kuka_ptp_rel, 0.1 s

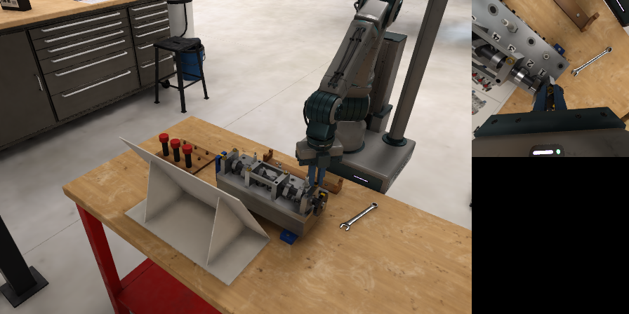R joints -36 16 -28 112 11 57 -44, 477 98 174, -4 3 -100, -72 70 5, 12. Torso joints 503. Base. Camera 1190 402 783, -63 -52 -58, -64 77 0

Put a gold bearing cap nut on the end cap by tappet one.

PTP_REL {A1 -2.20, A2 0.04, A3 -2.60, A4 0.30, A5 1.04, A6 -0.31, A7 11.77}
GRIP(0.5)
